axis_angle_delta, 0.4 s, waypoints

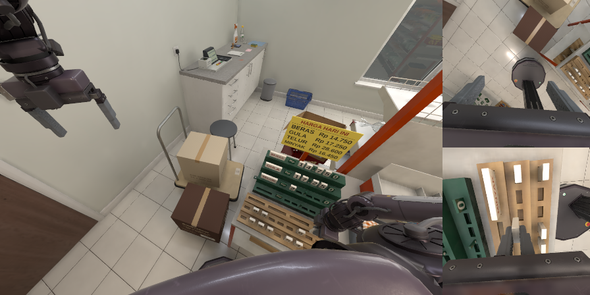R 188 -460 109, 0 0 -100, -76 65 -1, 11. L 475 227 596, 0 0 -100, 0 -100 0, 110. Base. Head -14 48. Camera 131 -21 828, 65 -16 -74, -24 -97 0

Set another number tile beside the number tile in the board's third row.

right position: 12.1 -3.4 6.5; rotation: 0.85 0.49 -0.22 0.1; gripper: 0.0
left position: 0.1 0.0 0.0; rotation: -0.64 -0.66 0.39 0.1
base: 0.0 0.0 0.0
